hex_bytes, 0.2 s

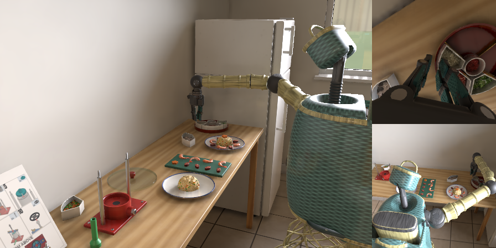R 69 624 2100, 0 100 1, 91 0 41, 21. Base. Camera 717, 0 30 95, 100 0 0

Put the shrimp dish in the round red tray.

6F66F17FA806802851CFF800800800
